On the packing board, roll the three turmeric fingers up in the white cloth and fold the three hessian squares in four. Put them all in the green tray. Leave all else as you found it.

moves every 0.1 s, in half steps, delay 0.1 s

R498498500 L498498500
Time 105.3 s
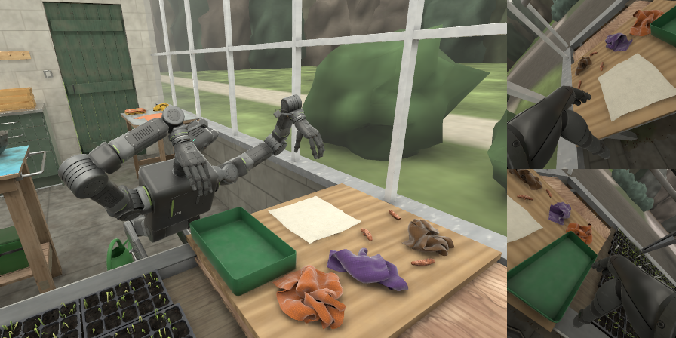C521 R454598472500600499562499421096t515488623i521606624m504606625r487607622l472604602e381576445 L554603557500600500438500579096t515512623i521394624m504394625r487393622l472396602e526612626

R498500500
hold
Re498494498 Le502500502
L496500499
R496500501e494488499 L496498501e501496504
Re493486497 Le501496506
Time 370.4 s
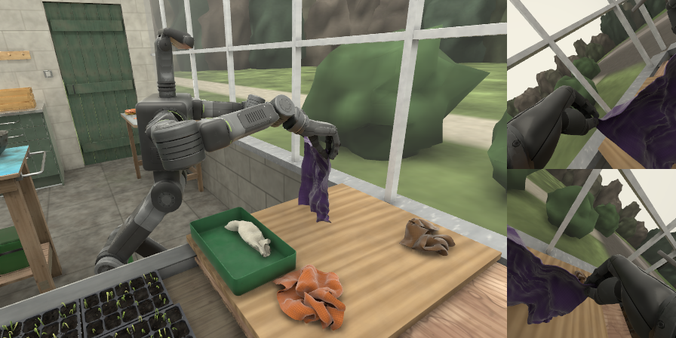C521 R556576473533594509591466524000t514540625i522552626m504549626r487547621l472549609e460546410 L549576536553585496415553505000t514459625i522447626m504448625r487453622l472451609e497567616

hold
hold
hold
hold
hold
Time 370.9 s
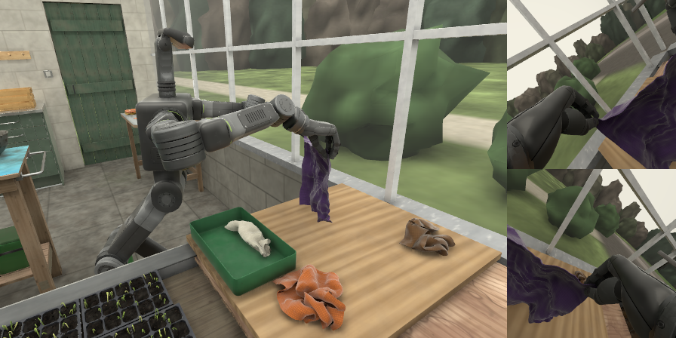C521 R556576472533594509591466524000t514540625i522552626m504549626r487547621l472549609e459546410 L549576536553585496415553505000t514459625i522447626m504448625r487453622l472451609e497567616

hold
hold
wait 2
R492496502 L488496500500498500500
R488496502500498498500 L475496499500494502500
R484496503500496498500 L463496497500492502500
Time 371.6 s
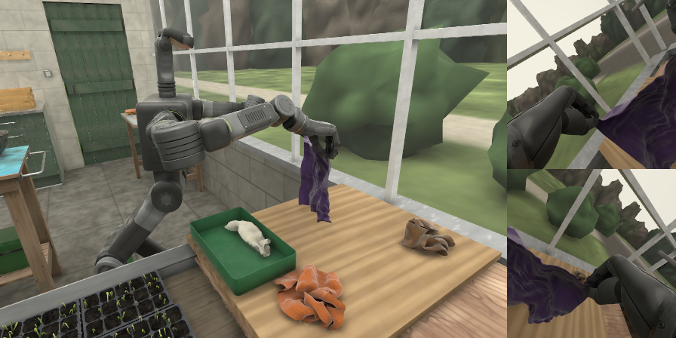C521 R555576473533594509591466524000t514540625i522552626m504549626r487547621l472549609e459547409 L548576536553585497415553504000t514459625i522447626m504448625r487453622l472451609e497567615

R480496504502494498500 L455496497499490504500
R478496504502494498500 L453496497499488504500
R478496502500496498500 L451496497501488504500e506492470
R478496502500496498500 L450496495501488504500e507480472
R478496504502494498500 L450496495499488504500e506470470
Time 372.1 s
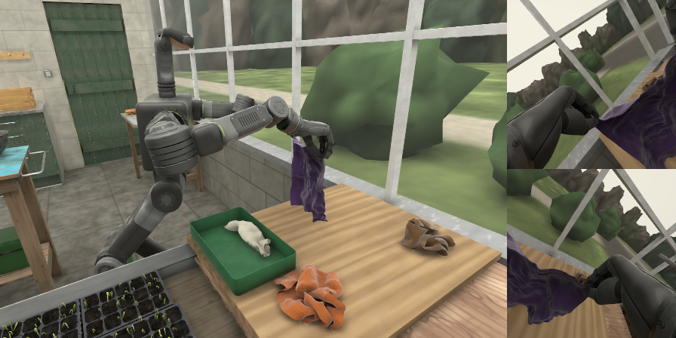C521 R551576473535593510589464528000t514540625i522552626m504549626r487547621l472549609e454549408 L535576534550587502414550495000t514459625i522447626m504448625r487453622l472451609e498565608

R478496504502494500500 L452496493499490504500e506428476
R478496504500494500500 L450498493501490506500e502384479
R478496504500496498500 L451494497501488506500e495378474
R478498504502496498500e491516496 L451496499499488506500e488394468
R480496504502494498500e483512495 L453496497499488506500e481408463
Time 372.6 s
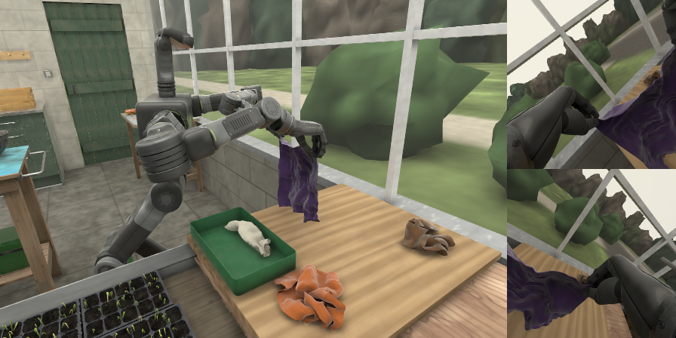C521 R545576473536593513587462532000t514540625i522552626m504549626r487547621l472549609e450553406 L522575533546589507413547486000t515459625i522447626m504448625r487453622l472451609e498540602

R484496503500494498500e483504495 L452494495499488504500e478420459
R487500505500494498500 L450498495499488506500e477434458
R489500508502494498500 L453498499499486506500e475440458
R492506512500494500500 L464504505499484506500e481460465
R497510517500496500500 L478512510500484508500e488476478
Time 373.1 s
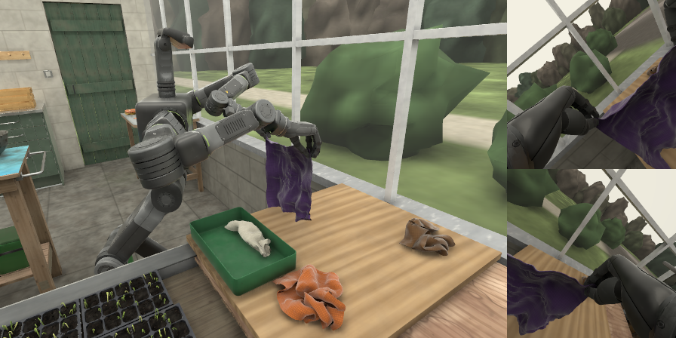C521 R542575474537592516584460536000t514540625i522552626m504549626r487547621l472549609e447554406 L510575532541590511413543475000t515459625i522447626m504448625r487453622l472451609e492522592

R512516522498496502500 L501520518500488508500e498494498
R527522525499498504500 L523522524497492507500
R536524528497500505500 L534524526497492507500
R536524526497500505500 L537522523499494504500
R535522524499500504500 L537522523499494504500
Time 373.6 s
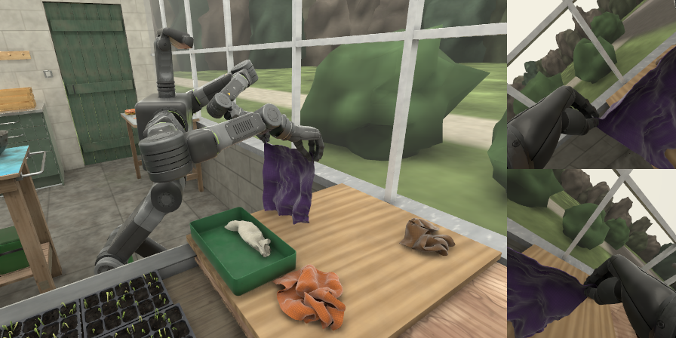C521 R547581480533593515585463539000t514540625i522552626m504549626r487547621l472549609e456549408 L513581537534593514414537465000t515459625i522447626m504448625r487453622l472451609e493524595

R535522522498500502500 L533522522499496504500
R533522522498500502500 L533524522499498504500
R533522522499502504500e541482521 L533524522499498504500
R533524522497502505500 L533524524496498503500
R533524522496500503500 L531526523496500503500
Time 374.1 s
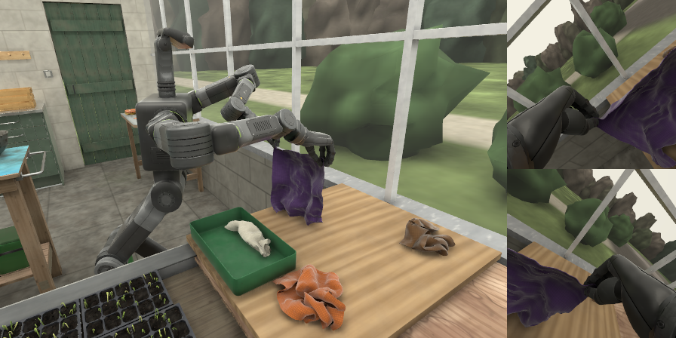C521 R557588486529595514586468539000t514540625i522552626m504549626r487547621l472549609e468545414 L523588542530595513413532462000t515459625i522447626m504448625r487453622l472451609e495529602

R530526521498500502500 L531526523499500504500
R530524521499500504500 L530526521499500504500e502512522
R530524521 L530526521496500503500e502514520
R531526523498500502500 L530526521496500503500e502514520
R531526523496500503500 L533526522499500504500
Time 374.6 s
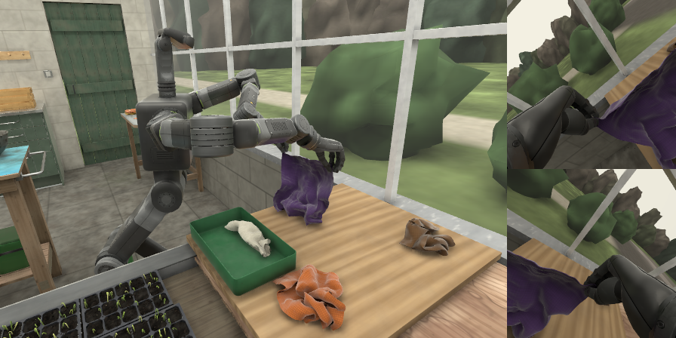C521 R566596491526596512587471539000t514540625i522552626m504549626r487547621l472549609e479544421 L531596548526596511412528462000t515459625i522447626m504448625r487453622l472451609e495533609

R531526523497500505500 L531526523499500504500
R530524521499500504500 L531524523497500505500
R532524520498500502500 L533524522
R533524522496500503500 L531526523498500502500
R533522522497500505500e538498537 L531524523499500504500
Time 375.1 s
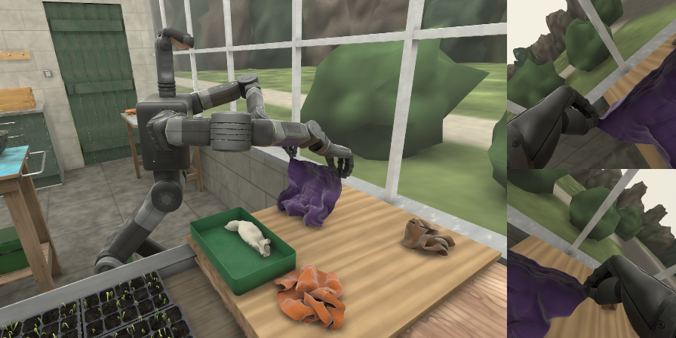C521 R575604497522597510588476540000t514540625i522552626m504549626r487547621l472549609e489545430 L541604553522597510411524461000t515459625i522447626m504448625r487453622l472451609e496539614

R531522523499500504500e534496540 L533524522497500505500
R533522522498502502500e532504539 L533524522497500505500
R533522522498502502500 L533522524
R533520522499500504500 L533522522499500504500
R533522522497500505500 L533522522497500505500
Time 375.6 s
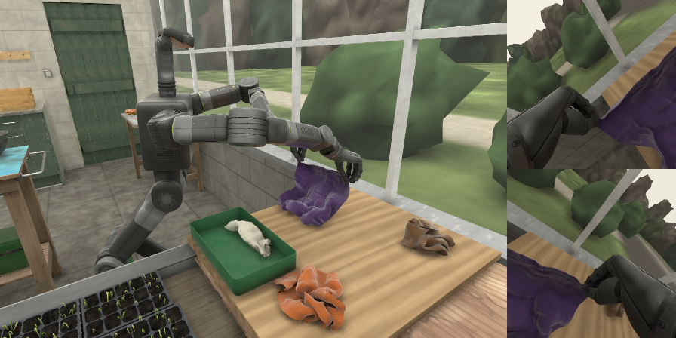C521 R584611503518598508590480540000t514540625i522552626m504549626r487547621l472549609e498546441 L550611559518598508410520461000t515459625i522447626m504448625r487453622l472451609e496544617

R533522522497500505500 L533522522497500505500e498512513
R533522524 L533524524497500505500e500512508
R531520523498500502500 L531520523
R523516516498500502500 L523516516498500502500
R514508511498500502500 L514510511
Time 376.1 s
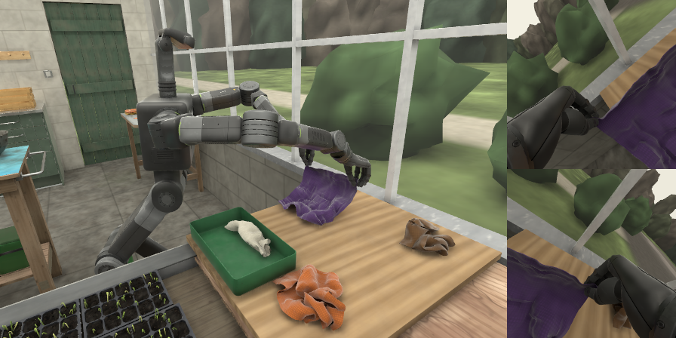C521 R594618509513599506590485541000t514540625i522552626m504549626r487547621l472549609e505551452 L559618565513599506409515460000t515459625i522447626m504448625r487453622l472451609e496547619

R505502505
hold
hold
hold
hold
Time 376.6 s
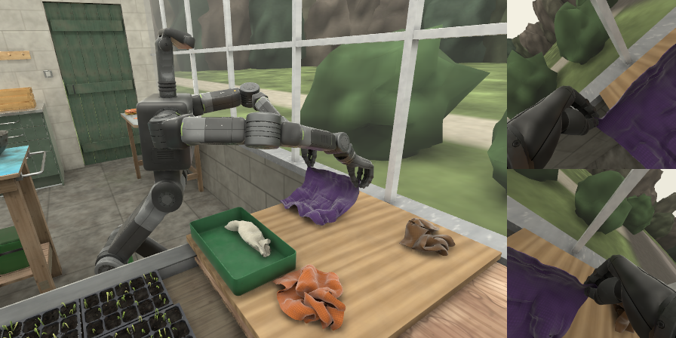C521 R595619509512599506590486541000t514540625i522552626m504549626r487547621l472549609e505552453 L561619566513599506409514460000t515459625i522447626m504448625r487453622l472451609e496548619

R499498506 L501498506
R500498512 L502498512
R503496518 L504498520
R505496524 L505498524
R503496526 L505498526
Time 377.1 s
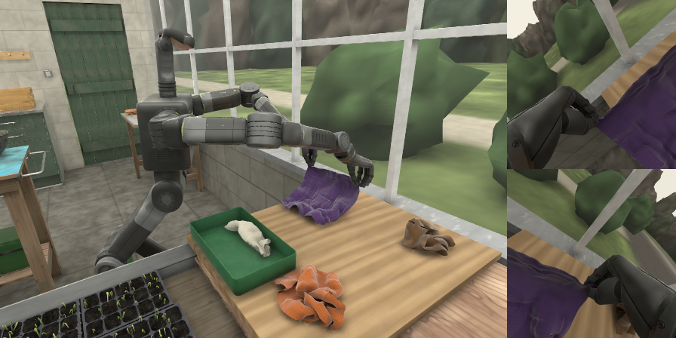C521 R596619513512599506590486541000t514540625i522552626m504549626r487547621l472549609e507552456 L562619569513599506409514460000t515459625i522447626m504448625r487453622l472451609e495548622

R505496526 L505498524
R505496526500500498500 L505498524
R502498522 L505498524
R501498518 L503496518
R502496512 L500496512e497492505
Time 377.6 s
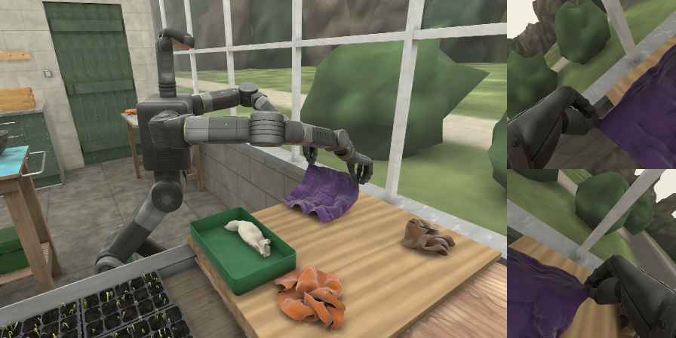C521 R598619519513599506590486541000t514540625i522552626m504549626r487547621l472549609e508553461 L564619575513599506409514460000t515459625i522447626m504448625r487453622l472451609e494549626

hold
hold
L498500500
hold
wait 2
R491498496500500498500 L491498496500502498500
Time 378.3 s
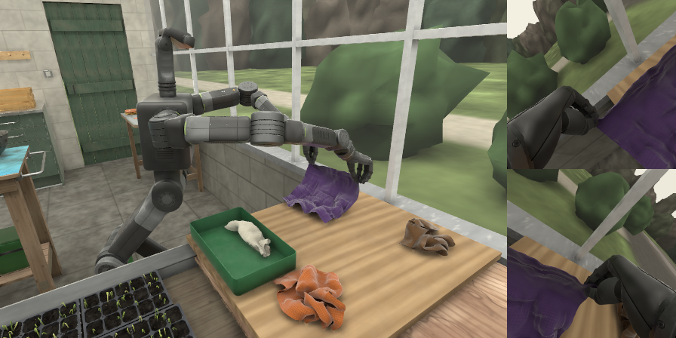C521 R598619519513599506590486541000t514540625i522552626m504549626r487547621l472549609e509553462 L564619576513599506409514460000t515459625i522447626m504448625r487453622l472451609e494547626

R484498491501500496500 L484498489501502496500
R477498484503500493500 L474498483503500493500
R471498477503500493500 L469496476502500491500
R469498477504500491500 L466498474502500491500
R467500478504500491500 L467500476504500491500
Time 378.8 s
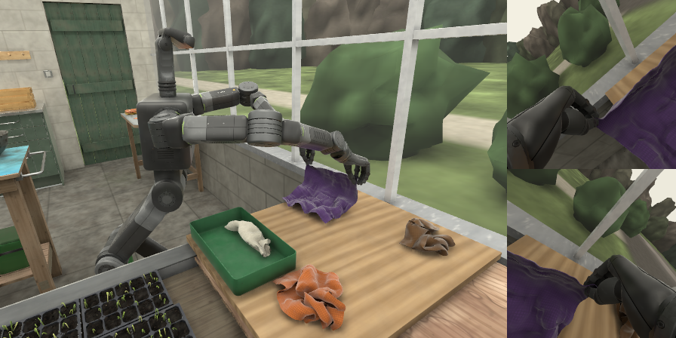C521 R594619515518598508589480540000t514540625i522552626m504549626r487547621l472549609e505550453 L559619571518598507410520461000t515459625i522447626m504448625r487453622l472451609e494548624

R468504480503500493500 L469504476504500491500
R470506481503500493500 L469506476504500491500e508504478
R470512481504498491500 L467510478504500489500e508502476
R468514482506496489500 L467512478504500489500
R470514481506496487500 L468514480506500489500
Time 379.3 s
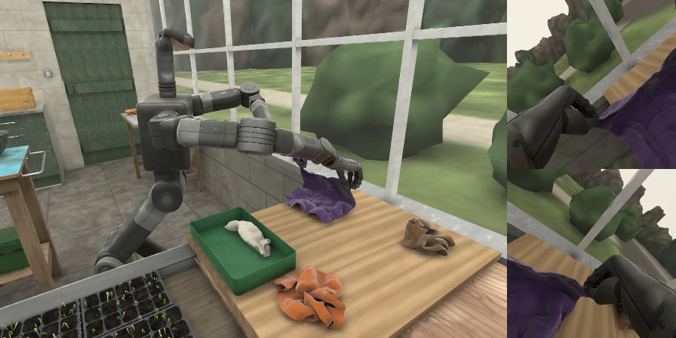C521 R586621509526596512587471540000t514540625i522552626m504549626r487547621l472549609e499556440 L551621564527596511412530463000t515459625i522447626m504448625r487453622l472451609e496549618

R470516481506496489500 L468518480506500489500
R470516483506496489500 L470518479504500487500
R471518485506496489500 L470518481504500487500
R473520485506494489500e463556468 L470520483506500489500
R473520485506494489500e460564471 L470520481506500489500
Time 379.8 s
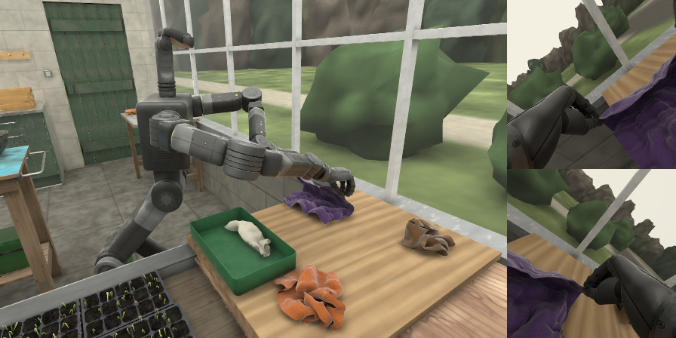C521 R579626505536591519581459541000t514540625i522552626m504549626r487547621l472549609e489569430 L543626559538591515416541464000t515459625i522447626m504448625r487453622l472451609e499555610

R473522487506496489500e455570476 L470522481504500489500
R475522487506496489500e450580483 L472524483504500489500
R475524487506496489500e447582488 L475524485504498489500
R475526489506498489500e446578494 L475526487504498489500
R477526488506498489500e447572500 L473528487504500489500
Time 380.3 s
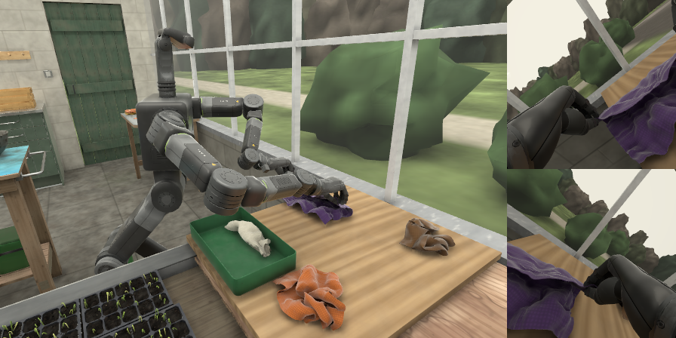C521 R572633501544586525575449542000t514540625i522552626m504549626r487547621l472549609e476589426 L536633554547586520421551466000t515459625i522447626m504448625r487453622l472451609e499563601

R479526488506496489500e450562504 L475528487504500489500e494552479
R477530488504496489500e452556505 L475528485504500489500e491566485
R480526490504498491500e458546506 L477526486504500491500e487562486
R484520493505498493500e469534506 L482520491504500491500e489546488
R489512494503498495500 L487512494e492532491
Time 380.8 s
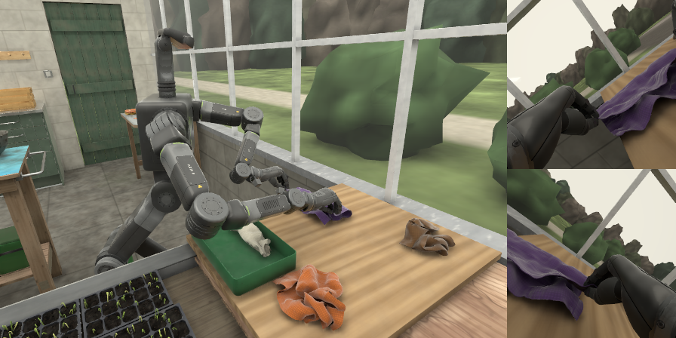C521 R567640497551580530569440541000t514540625i522551626m504549626r487547621l472549609e464602427 L530640549555580523426560468000t515459625i522448626m504449625r487453622l472451609e497578596

L493506497e495518497
R496500501
hold
R498498502
hold
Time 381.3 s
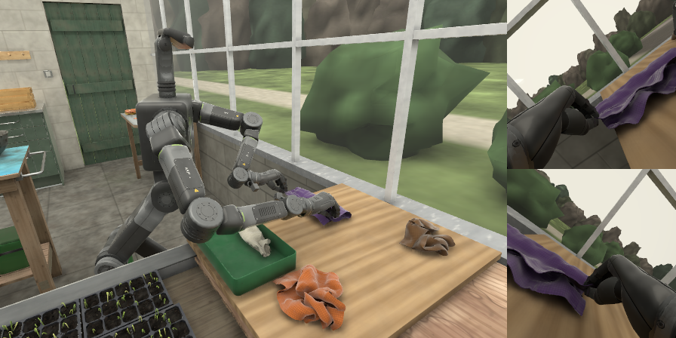C521 R567642496552579532568439541000t514540625i522551626m504549626r487547621l472549609e463603427 L530641549556579524427561469000t515459625i522448626m504449625r487453622l472451609e496580596

hold
R499496504 L498498502
L499498504
R499496504
R498496502500500498500
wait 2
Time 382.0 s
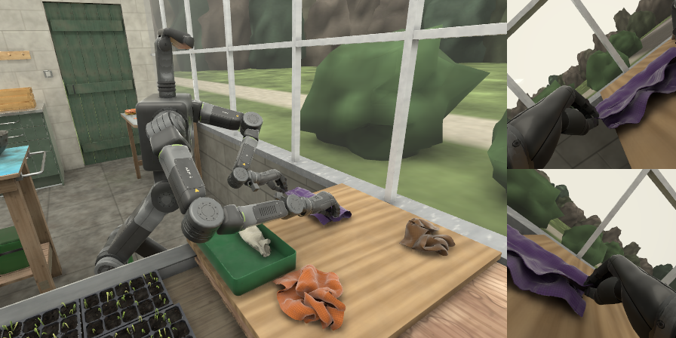C521 R567641497553579532567439541000t514540625i522551626m504549626r487547621l472549609e463604427 L530642549556579524427561469000t515459625i522448626m504449625r487453622l472451609e496580597

R494502501 L493500495
R492506500 L488502490e500496480
R489508498 L484502489e502486469
R489508496 L484500491e504482467
R489508498 L484502491e502484467
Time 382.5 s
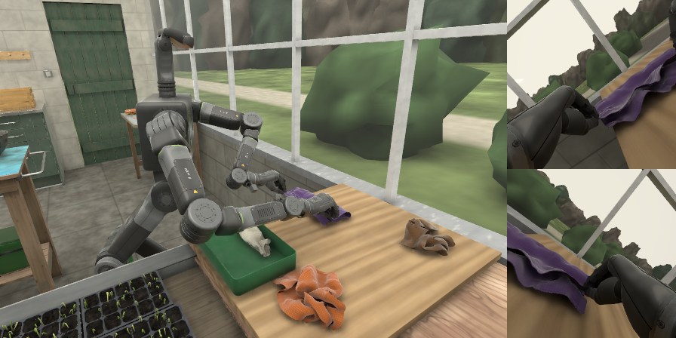C521 R565643496553579532567439541000t514540625i522551626m504549626r487547621l472549609e461605427 L527642547556579524427561469000t515459625i522448626m504449625r487453622l472451609e497578591

R491506498e488510502 L486502492e500486469
L491500496e500490480
R496502501 Le498500492
R498498502500500500500
hold
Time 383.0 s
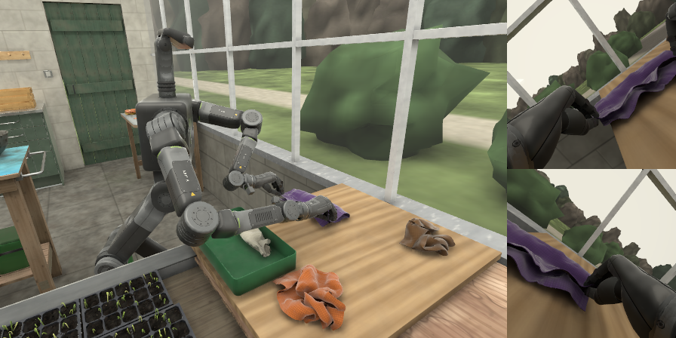C521 R564645496553579532567439541000t514540625i522551626m504549626r487547621l472549609e459606428 L525643545556579524427561469000t515459625i522448626m504449625r487453622l472451609e497576588

hold
R498496500t502508497i499496498m500499498r500503501l500503501 Lt501493497i499505498m500500499r500497500l500497500
R498494500t501498499i499505500m500508499r500507500l500508501 Lt501503499i499496500m499493500r500493500l499492501
R498494502t501490499i499508499m500514499r499516501l500517501 Lt501511500i499488501m500489500r500484500l500487501
R498494502t501488500i499513500m500514500r500513500 Lt501513500i499489499m500488500r500488500l500487500
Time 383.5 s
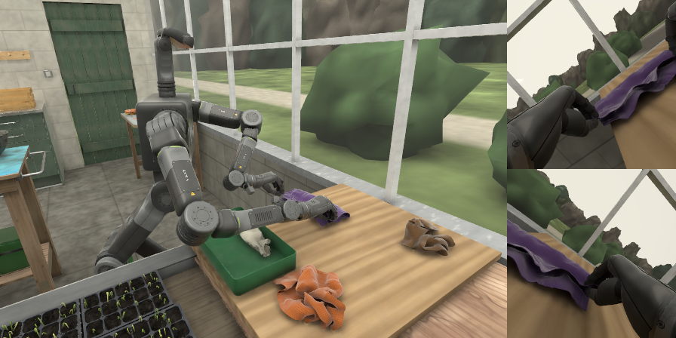C521 R564644496552579532567439541003t515538624i521555625m504557625r487555622l472558610e460606427 L525643545556579524427561469005t515462624i521443626m504442625r487445622l472443610e497576588

R498494502t500490500l501509499 Li500491499r501492500l501492499
R498494500i500506500r501505500l501504499 L498496502t500504500r500495500l501494499
R498494500t500499500 Lt500501500i500498500r500496500
hold
Ll500499500
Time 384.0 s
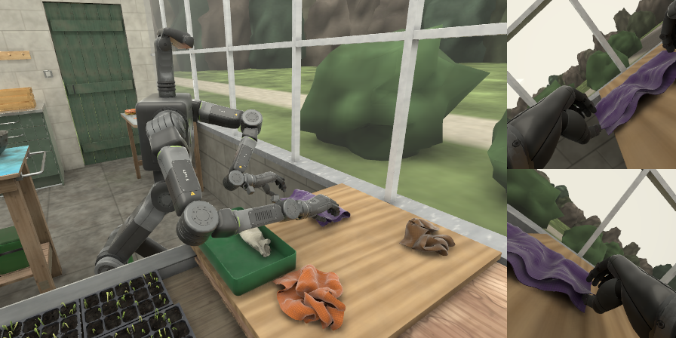C521 R564643496552579532567439541022t515528624i521566625m504566626r488566622l473568609e460606427 L525643545556579524427561469023t515472624i521434625m504434625r487434622l473432609e497575588

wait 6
R493496497 L496498503500502498500
R489496494 L493498505500504498500
R484496491 L490496510502506500500
R480496490 L486496513502508500500
R477496488 L487498515500508500500
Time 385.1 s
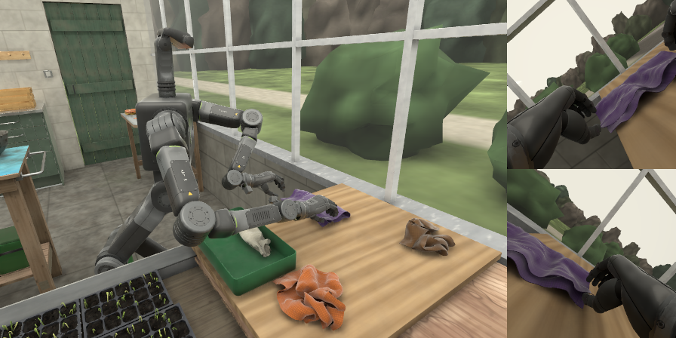C521 R561643494553579532567439541022t515528624i521566625m504566626r488566622l473568609e457605425 L523642547558579522426562472023t515472624i521434625m504434625r487434622l473432609e497575589

R477494488 L487498515500508500500
R477492488 L489496514500508500500
R477490488t500497500i500503500m500503500r500503500l500503500 L489496516500510498500t500503500i500497500m500497500r500497500l500496500
R480484490t500491500i500508500m500508500r500509500l500508500 L489498518500514498500t500509500i500491500m500491500r500491500l500491500e503498526
R480480490500502502500t500486500i500513500m500513500r500510500l500513500 L491498518500520498500t500514500i500486500m500486500r500489500l500486500e501502538
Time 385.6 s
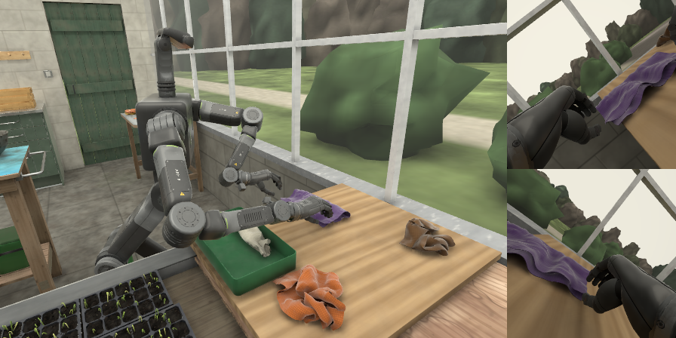C521 R555641490553579532567439541029t515525624i521569625m504569626r488569622l473571609e451603421 L521642551560578516424562480030t515475624i521431625m504431625r487430622l473428609e498573594

R480476490498504502500r500510500e474498491 L492498522501524496500t500515500i500485500m500485500r500488500l500487500e499500547
R480472490498506502500t500494500e472498493 L493498526501528496500r500489500e498496551
R480472490 L493498526499528496500l500496500e497494556
R480468490500506500500r500502500 L495498525499528496500l500497500e495492558
R480466490500506502500 L497498525499530496500e493490558
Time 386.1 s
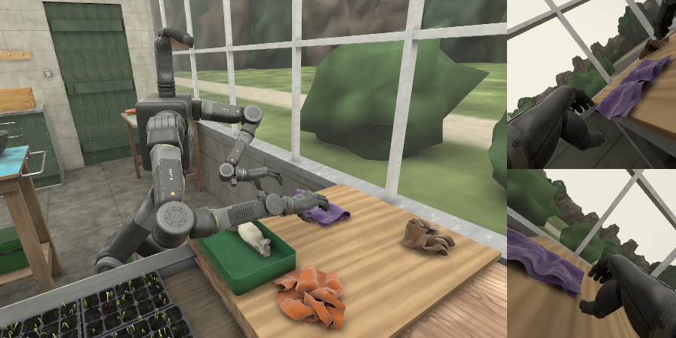C521 R550634486553580529570440538050t515514624i521579625m504579626r488579622l473581609e444601419 L519642556565576501424565499059t515490624i521416625m504416625r487415622l472414609e497572609

R482466491498506502500 L499500525499530496500e491488561
R484464491498504500500 L500500522499530496500e488490562
R482464493498506500500 L502500522499530496500e479494571
R485462495500508502500 L504502520499528496500e473500579
R487460494500508502500e485500499 L503502518498528498500e468500578
